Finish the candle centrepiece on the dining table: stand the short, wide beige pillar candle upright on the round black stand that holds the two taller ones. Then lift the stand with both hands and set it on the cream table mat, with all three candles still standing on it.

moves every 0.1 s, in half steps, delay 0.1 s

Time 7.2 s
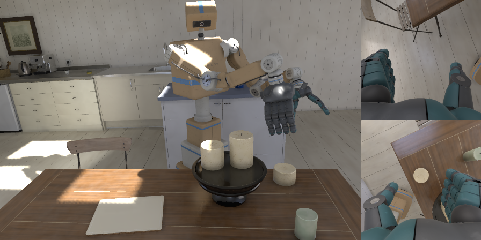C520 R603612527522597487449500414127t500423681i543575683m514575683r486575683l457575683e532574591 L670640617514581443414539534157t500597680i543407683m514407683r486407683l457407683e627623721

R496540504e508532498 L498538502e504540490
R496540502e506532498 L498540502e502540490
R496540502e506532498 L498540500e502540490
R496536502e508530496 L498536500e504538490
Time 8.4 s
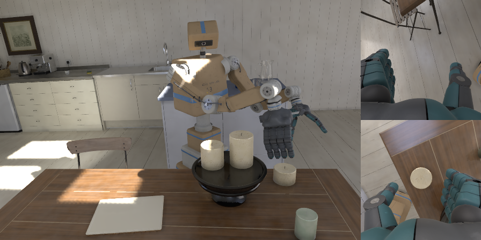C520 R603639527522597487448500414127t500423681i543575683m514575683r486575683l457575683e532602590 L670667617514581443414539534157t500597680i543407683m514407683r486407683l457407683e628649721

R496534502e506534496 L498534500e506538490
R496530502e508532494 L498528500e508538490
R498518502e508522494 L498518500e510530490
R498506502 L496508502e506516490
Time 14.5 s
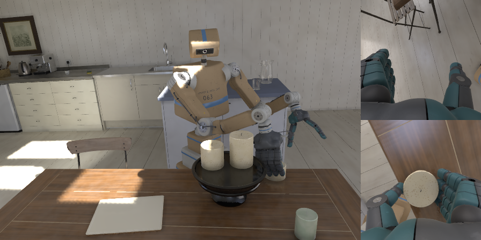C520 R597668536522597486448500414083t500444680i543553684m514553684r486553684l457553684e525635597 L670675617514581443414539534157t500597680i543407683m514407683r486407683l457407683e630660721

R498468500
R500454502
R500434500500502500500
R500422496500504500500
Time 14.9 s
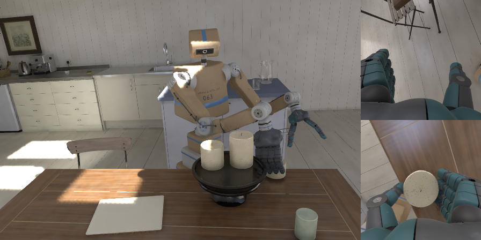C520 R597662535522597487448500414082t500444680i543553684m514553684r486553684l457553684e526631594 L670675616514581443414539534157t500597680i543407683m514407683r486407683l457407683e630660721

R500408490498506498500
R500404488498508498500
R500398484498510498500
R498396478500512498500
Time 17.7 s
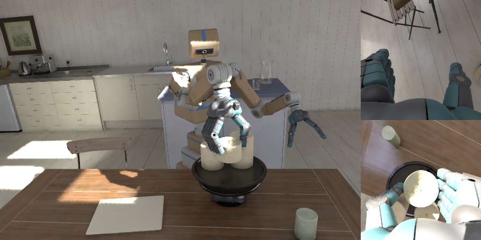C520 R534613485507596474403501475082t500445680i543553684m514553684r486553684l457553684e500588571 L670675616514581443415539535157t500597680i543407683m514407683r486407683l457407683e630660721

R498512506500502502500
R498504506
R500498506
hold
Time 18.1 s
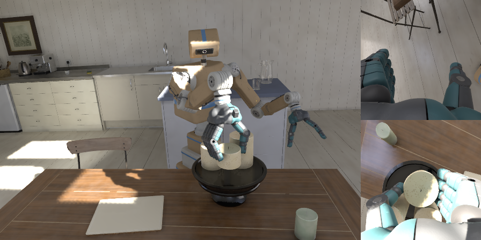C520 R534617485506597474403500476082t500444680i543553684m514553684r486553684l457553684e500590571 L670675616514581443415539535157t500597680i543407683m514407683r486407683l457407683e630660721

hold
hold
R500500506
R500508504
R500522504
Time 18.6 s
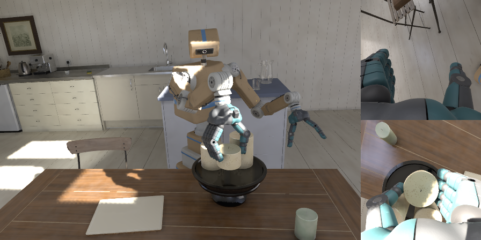C520 R534618485506596474403500476082t500444680i543553684m514553684r486553684l457553684e499591571 L670675616514581443415539535157t500597680i543407683m514407683r486407683l457407683e630660721

R500532504500502498500
R500534506
R500530506
R500522506
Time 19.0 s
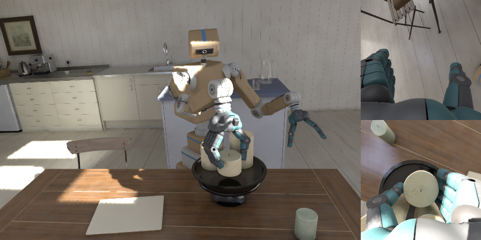C520 R534625485506597475403501477082t500444680i543553684m514553684r486553684l457553684e498595571 L670675616514581443415539535157t500597680i543407683m514407683r486407683l457407683e630660721

R500518506
R500512506
R500510506
R500506506500502500500
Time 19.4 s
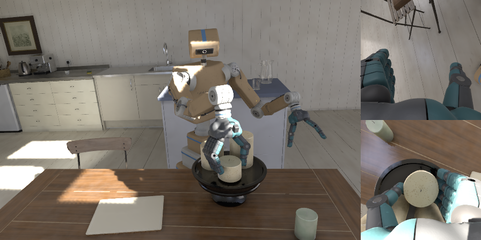C520 R534631485506597475403501477082t500444680i543553684m514553684r486553684l457553684e497599572 L670675616514581443415539535157t500597680i543407683m514407683r486407683l457407683e630660721

R500502506
R498500506
R498500504
hold
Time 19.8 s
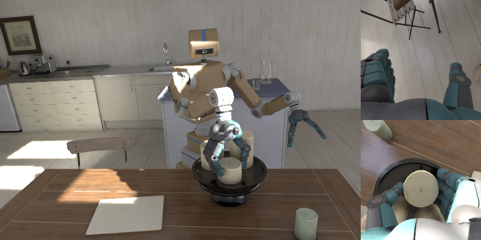C520 R534633485506596474402500478082t500444680i543553684m514553684r486553684l457552684e497600572 L670675617514581443415539534157t500597680i543407683m514407683r486407683l457407683e630660721

hold
hold
R498494506500500500500
hold
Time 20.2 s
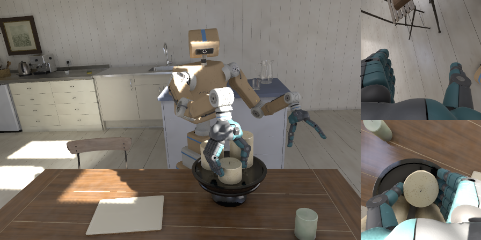C520 R535633485506597474402500478082t500444680i543553684m514553684r486553684l457552684e498600572 L670675616514581443414539535157t500597680i543407683m514407683r486407683l457407683e630660721

hold
hold
R500494506500500500500
hold
hold
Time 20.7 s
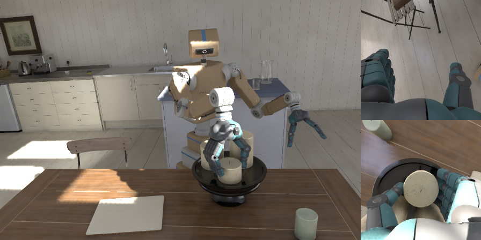C520 R534633485505597475403499478082t500444680i543553684m514553684r486553684l457553684e498600572 L670675616514581443415539535157t500597680i543407683m514407683r486407683l457407683e630660721

hold
R500494506
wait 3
R498496506t500522497i500490499m500490499r500489499l500490499
Rt500509500i500496500m500496500r500496500l500496500
R498496504t500499500i500501500m500501500r500501500l500501500
Rt500499500
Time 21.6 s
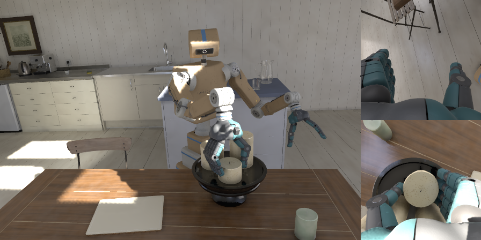C520 R535633485505597475403500478085t500443680i543553684m514553684r486553684l457553684e498601572 L670675616514581443415539535157t500597680i543407683m514407683r486407683l457407683e630660721

Rt500499500i500502500m500502500r500502500l500502500
Rt500499500i500502500m500502500r500502500l500502500
Rt500496500i500504500m500505500r500505500l500504500
Rt500492500i500507500m500509500r500509500l500507500
Rt500492501m500510500r500510500
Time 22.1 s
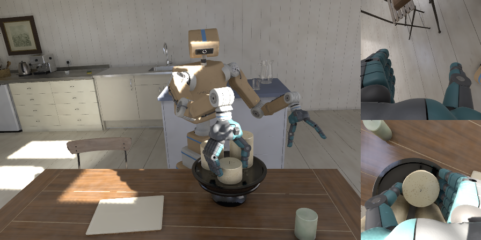C520 R534633485505597475403500478095t500438680i543559684m514559684r486559684l457559684e498600572 L670675616514581443415539535157t500597680i543407683m514407683r486407683l457407683e630660721

Rm500505500r500506500
Rt500498501m500501500r500502500
Rr500500499
Rt500501500
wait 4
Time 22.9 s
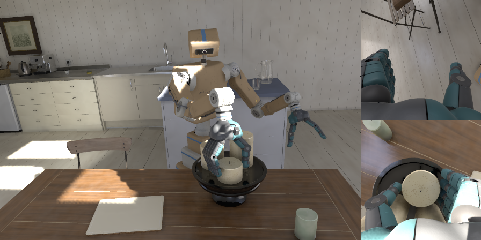C520 R535633485505597475403500478103t500434681i543563684m514563684r486563684l457563684e498600572 L670675616514581443415539535157t500597680i543407683m514407683r486407683l457407683e630660721

R502494508
R502494508500500498500
hold
R498496506
hold
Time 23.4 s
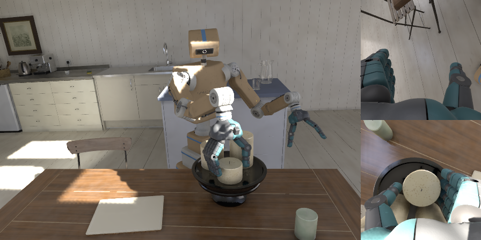C520 R535633485506597475403500478103t500434681i543563684m514563684r486563684l457563684e497601572 L670675616514581443415539535157t500597680i543407683m514407683r486407683l457407683e630660721

Lt500498500i500502500m500502500r500502500l500502500
R498494502 L498494498500500502500t500492500i500507500m500507500r500507500l500507500
R498492500 L494490494500498506500t500488500i500512500m500512500r500512500l500512500
R498482500 L486484486500498512500t500489500i500512500m500512500r500512500l500512500
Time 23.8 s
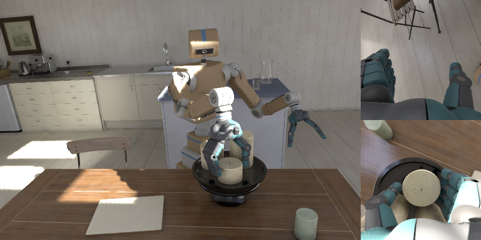C520 R535633485506597475403501478103t500434681i543563684m514563684r486563684l457563684e497601572 L670675616513581443414538535157t500594681i543409684m514409684r486409684l457409684e630660721

R498470500 L478478480500498518500t500490500i500511500m500511500r500511500l500511500
R498452500 L470470472502496526500t500490500i500511500m500511500r500511500l500511500
R496438498498502498500 L463462463502494532500t500490500i500511500m500511500r500511500l500511500
R488428490498504492500 L459458459501494534500t500490499i500511500m500511500r500511500l500511500
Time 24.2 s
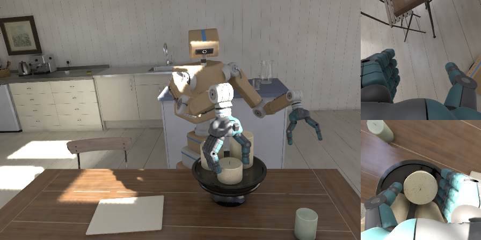C520 R534626484507597475403501478103t500434681i543563684m514563684r486563684l457563684e499593571 L664670610501583444408523532130t500580681i543425684m514425684r486425684l457425684e633655712

R476426484498506486500 L455456461501494534500t500491499i500511500m500511500r500511500l500511500
R466440479498508478500 L453452461503494536500t500491499i500511500m500511500r500511500l500511500
R460460477496512470500 L451452461503494536500t500490500i500510500m500510500r500510500l500510500
R456476475494514468500 L451452459503494536500t500489500i500504500m500504500r500504500l500504500
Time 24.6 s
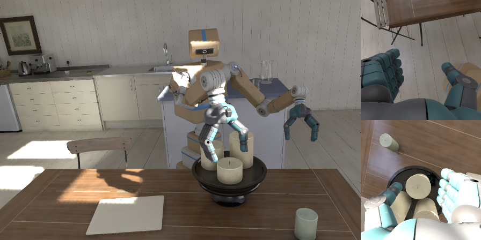C520 R530613480515595474402511482103t500434681i543563684m514563684r486563684l457563684e496583570 L655662602484582446404500528109t500571681i543436684m514436684r486436684l457436684e635650703

R456482477494514468500 L449450459501492536500t500496500i500504500m500504500r500504500l500504500
R460482481495512466500 L449448459501492534500t500496500
R462482485495512466500 L449450461501494534500t500496500
R462482487494512468500 L445448459501494536500
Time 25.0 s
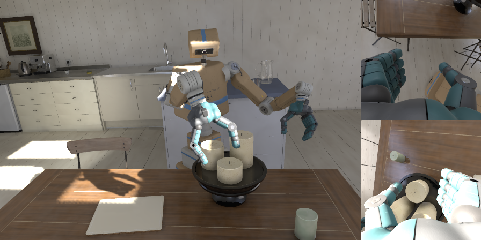C520 R520609472538587467407537492103t500434681i543563684m514563684r486563684l457563684e480585570 L642650591463576446407471522096t500564681i543443684m514443684r486443684l457443684e636642690

R464480487492512468500 L445448457501494536500t500499500
R466480489493512466500 L445446455501494536500t500492500i500504500m500504500r500504500l500504500
R466482489495512466500 L443444455501494536500t500500499i500500499m500500499r500500499l500500499
R468482492495512466500 L443444455501494534500t500492500i500503500m500503500r500503500l500503500
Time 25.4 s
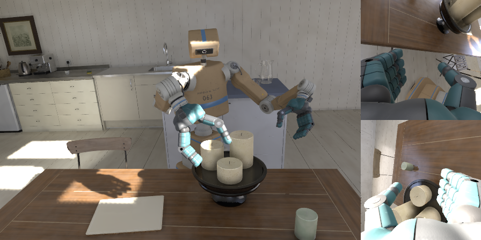C520 R513605468554574460419559497103t500434681i543563684m514563684r486563684l457563684e466589572 L629639581446565446418446517090t500560681i543444684m514444684r486444684l457444684e634637682

R470482492495512466500 L443444453501494534500t500501500i500499500m500499500r500499500l500499500
R472484492494510468500 L441442453501494536500t500501500
R474484492494510468500 L439440453501494536500t500502500
R474484492494512468500 L441440453501494536500
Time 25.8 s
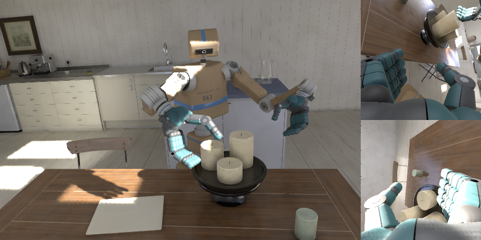C520 R507602465567557452436577501103t500434681i543563684m514563684r486563684l457563684e455593576 L616627570433550445435425512088t500558680i543444684m514444684r486444684l457444684e630632673

R474484492495514466500 L439438453501494536500
R474484492495514466500 L439438453501494536500
R474484492494514468500 L439436453501494536500
R476482492494514468500 L437436453503494534500
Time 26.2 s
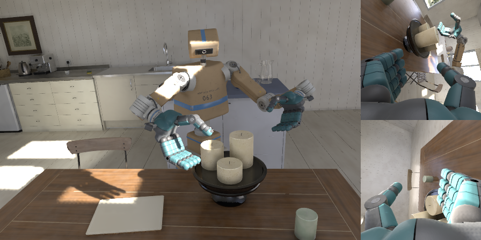C520 R502599461574537444457590504103t500434681i543563684m514563684r486563684l457563684e446598580 L602614558424531443457410508089t500559680i543444684m514444684r486444684l457444684e624628666

R476480492494514468500 L437436453503494534500
R476480492496514468500 L437438455503494536500
R478480494496514470500 L439440457503494534500
R482480496496512474500 L447446463504496530500
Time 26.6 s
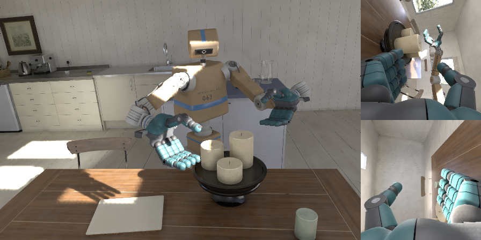C520 R496595458574518435481598505103t500434681i543563684m514563684r486563684l457563684e441601584 L588600547420512442483402503089t500559680i543444684m514444684r486444684l457444684e617624659

R486482498498510478500 L454456471504496524500
R492486502498508484500 L468470482502496516500
R496490504498504490500 L482480492500498510500
L492488500500498506500
